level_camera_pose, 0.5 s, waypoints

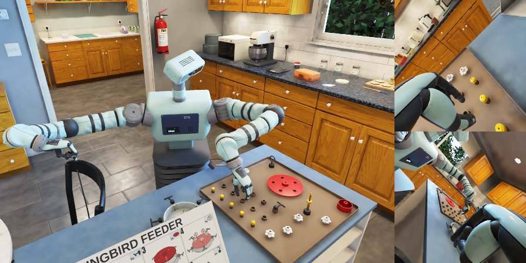R -469 551 864, 42 90 4, 90 -43 9, 0, tips 18 37 67, 15 40 105, 5 37 63. L 162 675 796, 1 100 1, -69 0 72, 14, tips 12 -21 104, 13 -58 105, 6 -36 62. Base. Camera 752, 0 45 89, 100 1 0
R383638466542590504590457509000t500500500i500500500m500500500 L540669449501600501431500572014t500500500i500500500m500500500 B500500500

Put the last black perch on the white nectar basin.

R383638466542591504590457509000t501500500 L573671447500600501442499581014m500500501
